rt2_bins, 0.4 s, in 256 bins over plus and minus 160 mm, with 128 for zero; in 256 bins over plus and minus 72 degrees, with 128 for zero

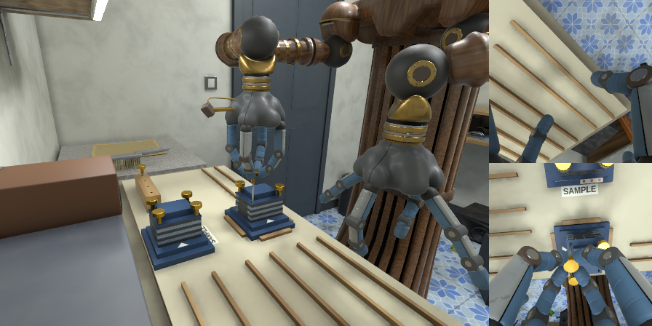R 660 149 178, -1 -2 -100, -73 -69 2, 19, tips 0 -18 179, 19 0 180, 0 21 179, -19 1 178. L 531 409 115, 0 0 -100, -100 -6 0, 88, tips 0 54 179, 146 0 158, 0 -54 179, -146 0 157. Camera 951 688 391, -42 -85 -31, -90 44 2

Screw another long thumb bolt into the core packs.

0 128 128 115 128 128 128 250 128 128 128 130 127 129 128 129 128 126 127 129 128 128 128 128 128 128 140 128 128 128 128 128 128 128 128 128 128 128 128
